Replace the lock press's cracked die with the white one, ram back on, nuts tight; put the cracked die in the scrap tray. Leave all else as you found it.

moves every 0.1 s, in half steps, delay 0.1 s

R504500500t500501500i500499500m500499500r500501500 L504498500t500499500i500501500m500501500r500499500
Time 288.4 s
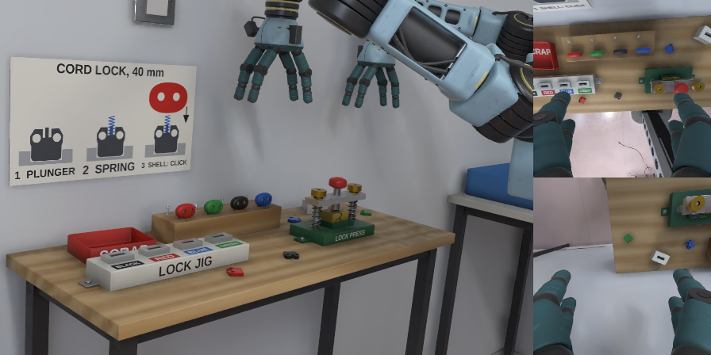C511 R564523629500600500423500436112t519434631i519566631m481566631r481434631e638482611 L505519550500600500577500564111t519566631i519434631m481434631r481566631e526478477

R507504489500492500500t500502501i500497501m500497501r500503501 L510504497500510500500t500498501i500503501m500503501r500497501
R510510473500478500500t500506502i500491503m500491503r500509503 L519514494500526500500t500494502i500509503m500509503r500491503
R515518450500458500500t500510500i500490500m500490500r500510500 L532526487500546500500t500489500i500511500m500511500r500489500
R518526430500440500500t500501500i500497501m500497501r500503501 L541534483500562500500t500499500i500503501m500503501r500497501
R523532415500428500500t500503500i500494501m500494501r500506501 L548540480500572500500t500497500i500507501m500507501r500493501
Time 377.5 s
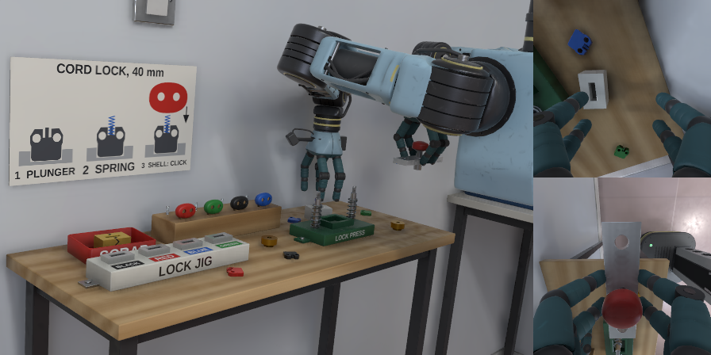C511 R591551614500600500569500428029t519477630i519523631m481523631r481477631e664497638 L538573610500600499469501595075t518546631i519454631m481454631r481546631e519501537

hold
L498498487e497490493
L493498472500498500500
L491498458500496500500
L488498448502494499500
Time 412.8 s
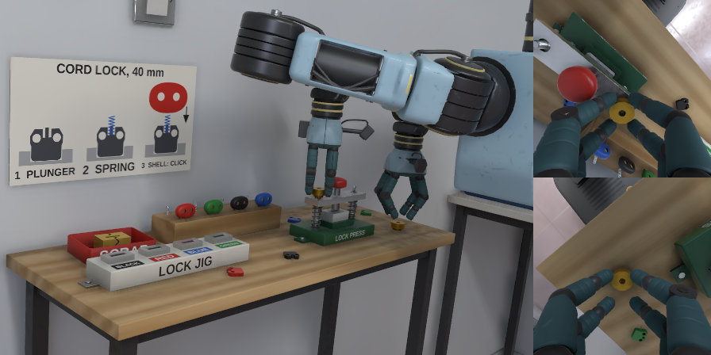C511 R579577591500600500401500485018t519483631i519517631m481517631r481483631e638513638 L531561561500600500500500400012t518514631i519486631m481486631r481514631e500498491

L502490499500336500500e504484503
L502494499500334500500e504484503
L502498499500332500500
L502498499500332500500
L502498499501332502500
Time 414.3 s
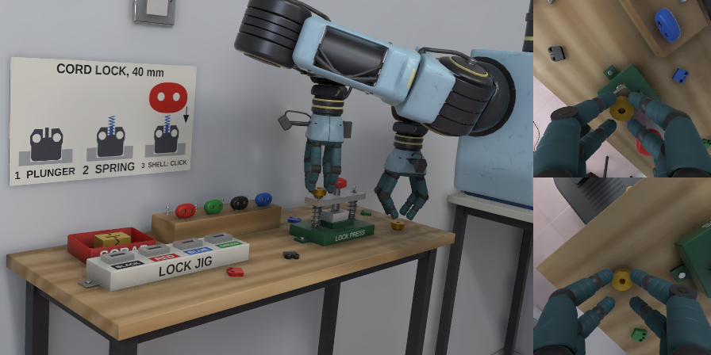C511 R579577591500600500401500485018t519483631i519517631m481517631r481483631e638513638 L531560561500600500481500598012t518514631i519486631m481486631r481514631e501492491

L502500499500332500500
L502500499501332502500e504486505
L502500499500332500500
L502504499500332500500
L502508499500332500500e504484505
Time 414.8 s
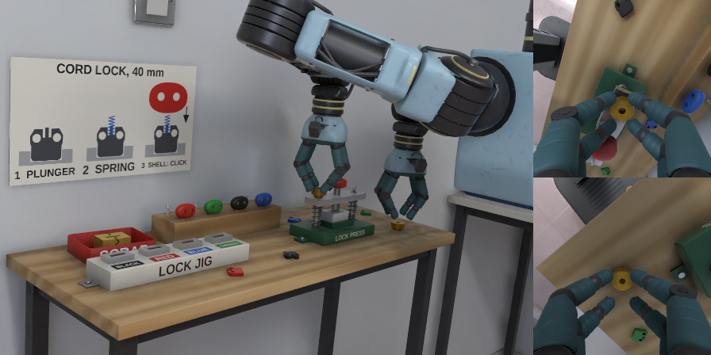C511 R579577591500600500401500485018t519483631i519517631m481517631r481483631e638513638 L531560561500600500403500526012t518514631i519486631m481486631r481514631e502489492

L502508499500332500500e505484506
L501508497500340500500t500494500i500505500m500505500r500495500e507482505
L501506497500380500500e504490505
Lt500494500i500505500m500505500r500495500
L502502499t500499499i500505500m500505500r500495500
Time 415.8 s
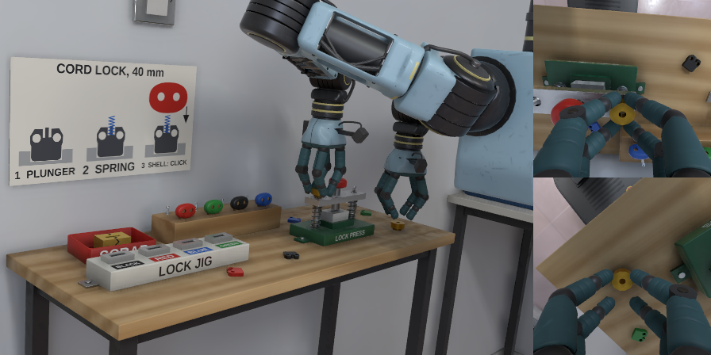C511 R579577591500600500401500485018t519483631i519517631m481517631r481483631e638513638 L531562561500600500432500427001t518509631i519492632m481491631r481509631e503486493

L502500499500508500500r500485492
L502500499500550500500
L502500499500598500500
L502500499500636500500i500514493
L501500497500656500500e496514500
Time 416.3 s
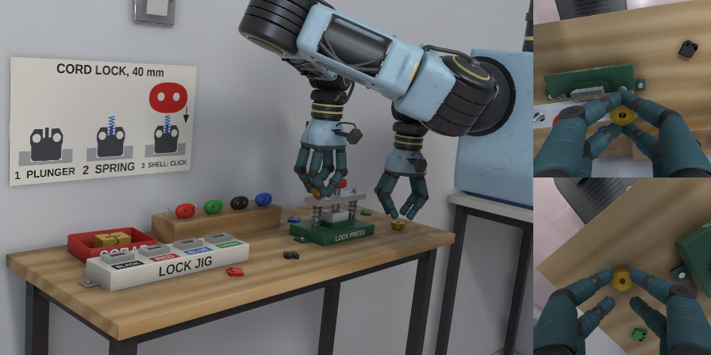C511 R579577591500600500401500485018t519483631i519517631m481517631r481483631e638513638 L531562561500600500414500449000t519504630i519494630m481496629r481505629e503487493

L501500497500664500500
L502500499500666500500
L502500499500668500500
L502500499500668500500e496512502
L502500499502668499500
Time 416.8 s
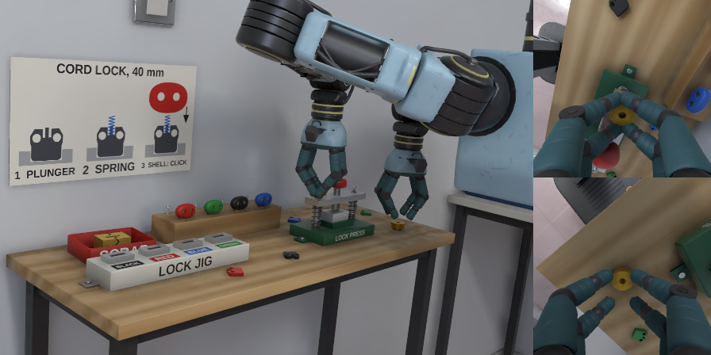C511 R579577591500600500401500485018t519483631i519517631m481517631r481483631e638513638 L531562561500600499415500552000t519504630i519494630m481496629r481505629e502490493

L502500499502668499500
L500500500500668500500e496508497
L500500500500668500500
L500500500500668500500
L500500500500668500500
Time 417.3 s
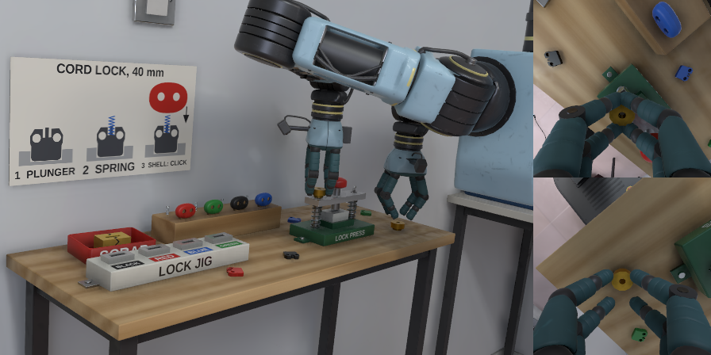C511 R579577591500600500401500485018t519483631i519517631m481517631r481483631e638513638 L531562561500600499521501598000t519504630i519494630m481496629r481505629e501493492

L500500500502668499500e498512501
L500500500502668499500
L502500499500668500500
L502500499500668500500e498510501
L502500499500668500500
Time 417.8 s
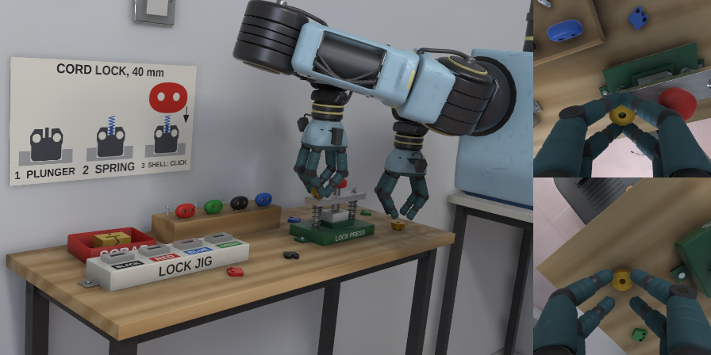C511 R579577591500600500401500485018t519483631i519517631m481517631r481483631e638513638 L531562561500600500594500535000t519504630i519494630m481496629r481505629e501495492

L502500499499668498500e498508501
L502500499499668498500
L502500499500668500500e499508503
L502500499500668500500
L502500499500668500500
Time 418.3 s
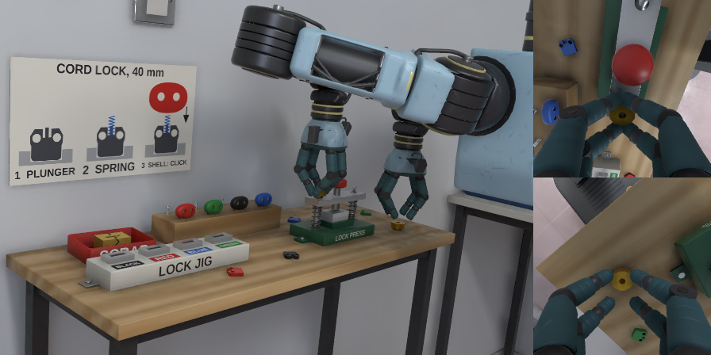C511 R578577591500600500401500485018t519483631i519517631m481517631r481483631e638513638 L531562561500600500573500431000t519504630i519494630m481496629r481505629e500496492

L502500499500668500500e500508504
L502500499500660500500i500514493r500487494
L502498499500620500500t499497498i500509495m500507496r500492496
Lt499504500i500500499m500497500r500501500
Lt499509501i500493500m500491501r500508501
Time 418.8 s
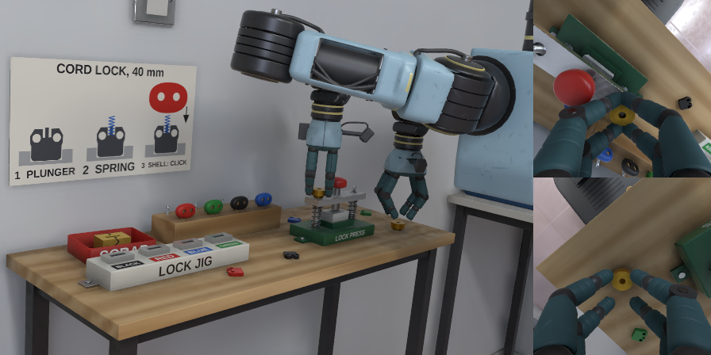C511 R579577591500600500401500485018t519483631i519517631m481517631r481483631e638513638 L531562561500600500481500402000t519505630i519494630m481495629r481506630e500498492

Lt499509502i500492501m500490502r500509502
L502498499500504500500t499508502i500492501m500490502r500509502
L502498499t500505501i500494501m500493501r500506501
Lt500501500i500495501m500498500r500502500
Lt500499500i500495501m500501500r500499500
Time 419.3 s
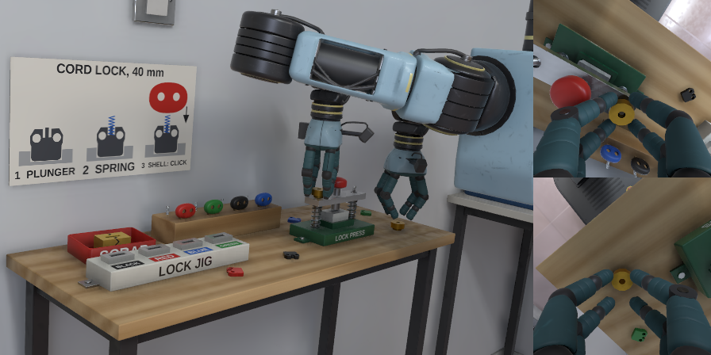C511 R578577591500600500401500485018t519483631i519517631m481517631r481483631e638513638 L531562561500600500473500404012t519516632i519487631m481484631r481515631e500498491

L503498501500492500500
L503494501498450501500e502490504
L503488501498402501500m500501500
L503486501498362501500
L502486499500344500500i500498501e504482500
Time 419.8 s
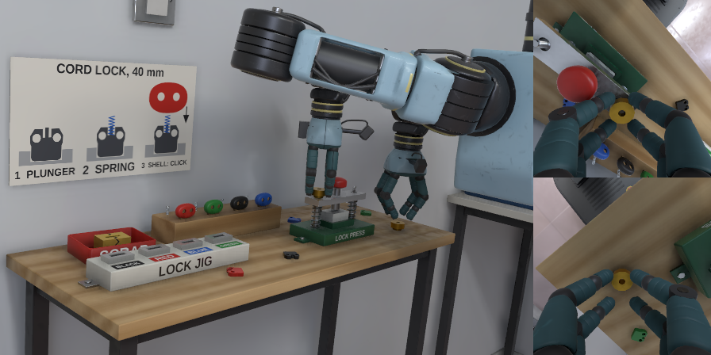C511 R578577591500600500401500485018t519483631i519517631m481517631r481483631e638513638 L531561561500600500501500400014t518514631i519484631m481486631r481514631e500497492

L502492499501336502500i500502500
L501494497501334502500i500503500
L504498498500332500500
L502498499500332500500
L502500499500332500500e503488501
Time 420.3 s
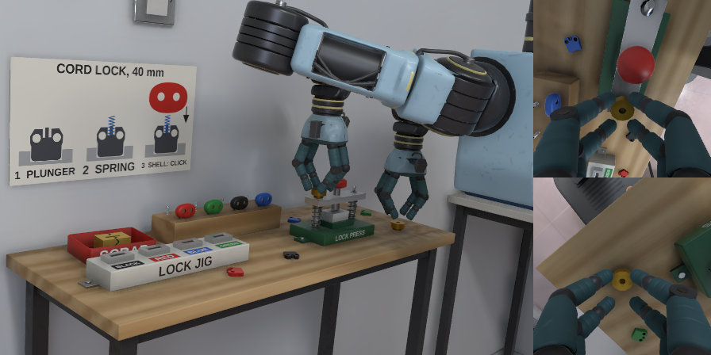C511 R579577591500600500401500485018t519483631i519517631m481517631r481483631e638513638 L531560561500600500589500455013t518514631i519485631m481486631r481514631e500495492

L502498499501332502500
L502498499501332502500
L502498499501332502500
L502500499500332500500e504486503
L502500499500332500500
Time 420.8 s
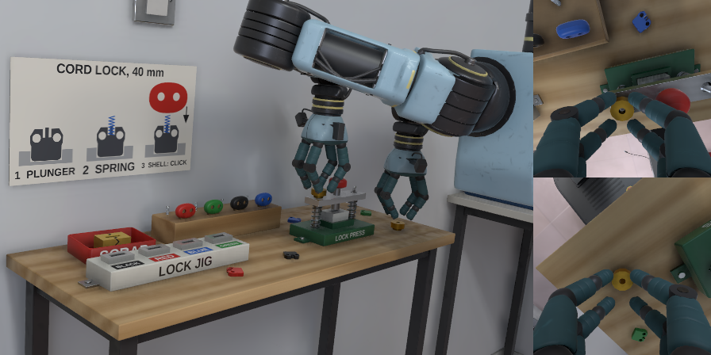C511 R579577591500600500401500485018t519483631i519517631m481517631r481483631e638513638 L531560561500600500580500560012t518514631i519486631m481486631r481514631e501493492

L502498499500332500500
L501498497500332500500
L501498497500332500500e505484502
L502500499500332500500
L502500499500332500500
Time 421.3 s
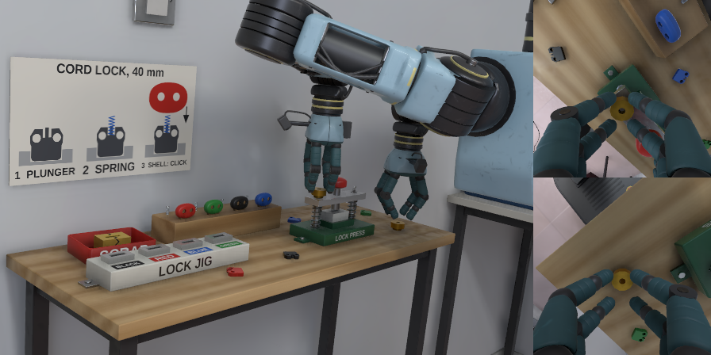C511 R579577591500600500401500485018t519483631i519517631m481517631r481483631e638513638 L531560561500600500481500598012t518514631i519486631m481486631r481514631e502491492

L502500499500332500500
L502500499498332501500e505484506
L502500499498332501500
L502504499500332500500
L502508499500332500500e505486506
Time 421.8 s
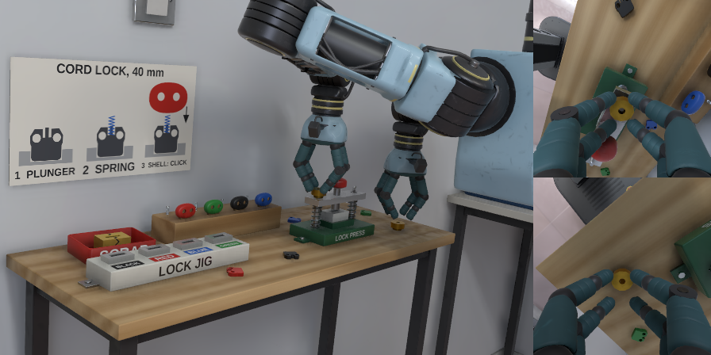C511 R578577591500600500401500485018t519483631i519517631m481517631r481483631e638513638 L531560561500600500403500526012t518514631i519486631m481486631r481514631e503488492

L502510499500332500500e505484506
L502508499500340500500t500494500i500506500m500505500r500494500e506484508
L502506499500382500500
L504504498500430500500t500494500i500506500m500505500r500494500
Lt500496500i500506500m500505500r500494500
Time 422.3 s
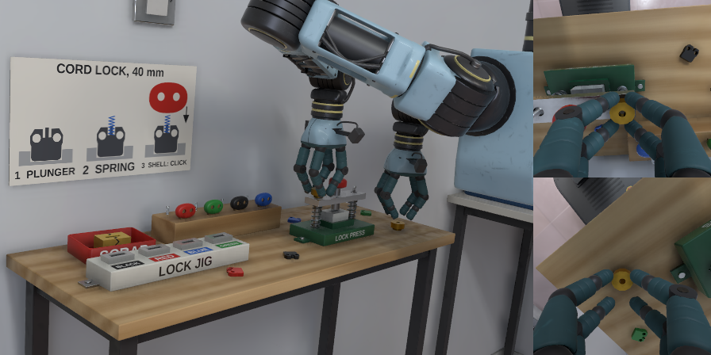C511 R579577591500600500401500485018t519483631i519517631m481517631r481483631e638513638 L531562561500600500426500433004t519510632i519490631m481490631r481510632e504485493

Lt500499499i500506499m500503500
Lt500494497i500507496m500506497r500493496
Lt500490495i500512493m500512494r500487493
Lt500488494i500516491m500516491r500483490
L502500499r500485492
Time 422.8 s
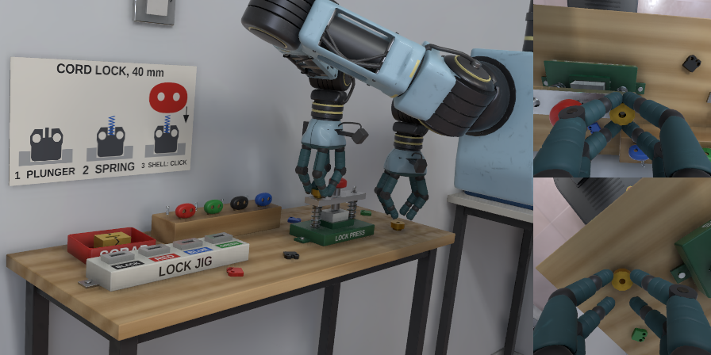C511 R578577591500600500401500485018t519483631i519517631m481517631r481483631e638513638 L531562561500600500432500427000t519507631i519493630m481493630r481507631e504485493

L502500499500508500500m500514493
L502498499500550500500
L502498499500598500500
L501498497500636500500e496514500
L501498497500656500500
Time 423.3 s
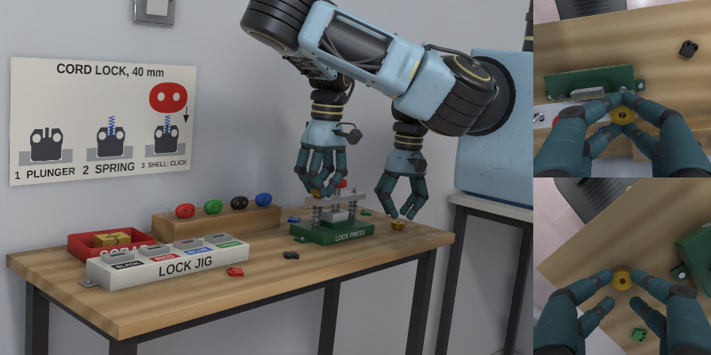C511 R579577591500600500401500485018t519483631i519517631m481517631r481483631e638513638 L531562561500600500414500449000t519505629i519494630m481495629r481505630e503486493

L502498499500664500500
L502498499500666500500e496514500
L502498499500668500500
L502498499502668499500
L502498499502668499500e496512497
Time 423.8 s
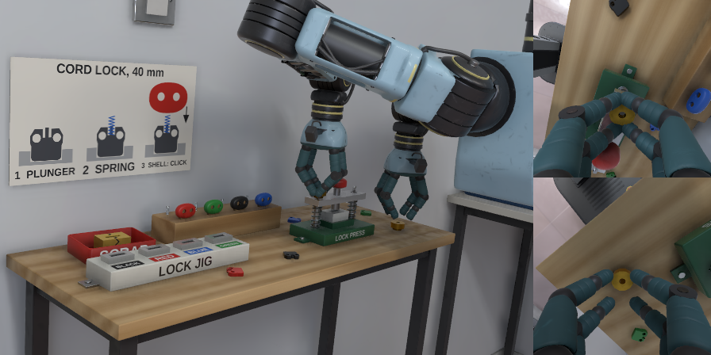C511 R579577591500600500401500485018t519483631i519517631m481517631r481483631e638513638 L531562561500600499415500552000t520505629i519494630m481495629r481505630e502488493

L502498499500668500500
L502498499500668500500
L500498500500668500500
L500498500502668499500e496510497
L502498499502668499500
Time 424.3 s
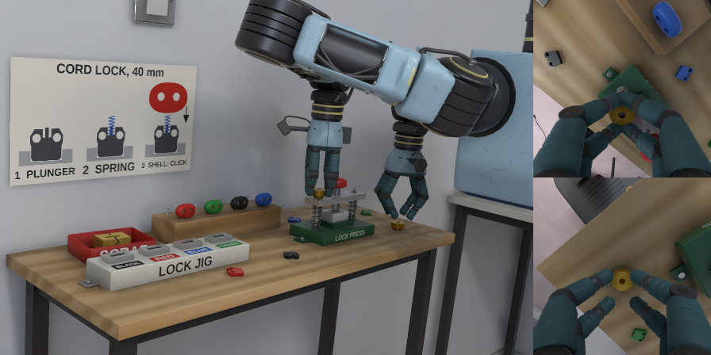C511 R579577591500600500401500485018t519483631i519517631m481517631r481483631e638513638 L531562561500600499520501598000t520504629i519494630m481495629r481505630e501492492

L502498499502668499500
L502498499500668500500
L502498499500668500500e498508501
L502498499500668500500
L502498499500668500500
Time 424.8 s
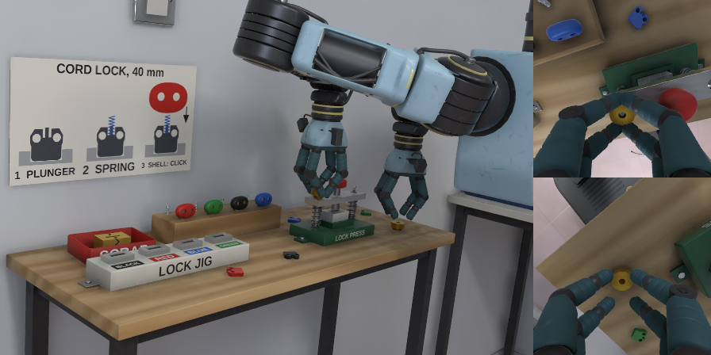C511 R578577591500600500401500485018t519483631i519517631m481517631r481483631e638513638 L531562561500600500594500535000t520504629i519494630m481495629r481505630e501494492

L502498499500668500500
L502498499500668500500e498508501
L502498499500668500500
L502498499500668500500
L502498499500668500500e499508503
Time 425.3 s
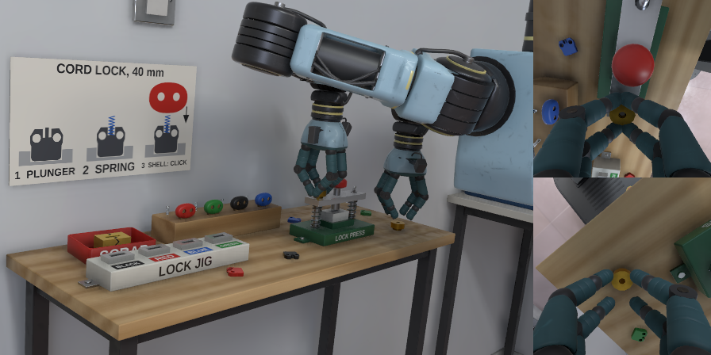C511 R578577591500600500401500485018t519483631i519517631m481517631r481483631e638513638 L531563561500600500573500431000t520504629i519494630m481495629r481505630e500495492

L502498499499668498500
L502498499500660500500t499493497m500511494
L502496499500618500500t499497499i500509496m500506497r500492496
L502496499500570500500t499504501i500499500m500498500r500502500
Lt499509501i500493501m500492501r500508501
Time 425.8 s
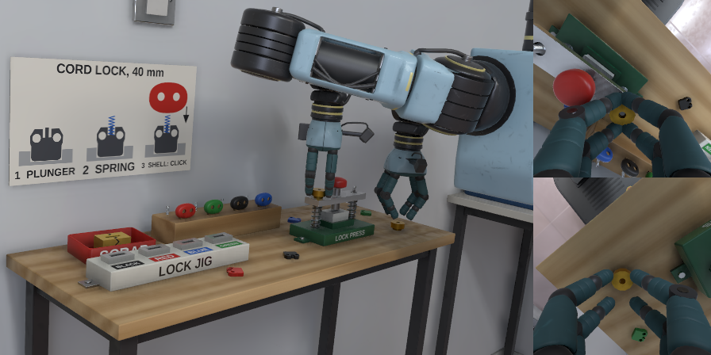C511 R578577591500600500401500485018t519483631i519517631m481517631r481483631e638513638 L531562561500600500478500402000t519506630i519493630m481494630r481506630e500498492

L502496499t499509501i500492501m500491501r500509501
Lt499508501i500492501m500491502r500508501
Li500494501r500506501
Lt500501500m500498500r500501500
Lt500499500i500495501m500501500
